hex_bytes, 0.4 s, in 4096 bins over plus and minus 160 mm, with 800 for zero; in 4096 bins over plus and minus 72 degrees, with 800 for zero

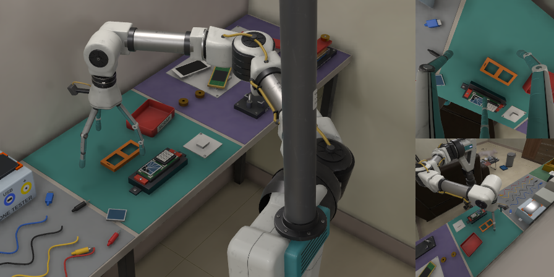R -236 1178 1393, -2 100 -3, 62 4 79, 171, tips 0 -91 200, 80 46 201, -80 46 201. Camera 1248, 1 63 77, 100 -2 0

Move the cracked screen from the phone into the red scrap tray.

7DC8047E68008008000B18008547FC79B7D28028647C3802
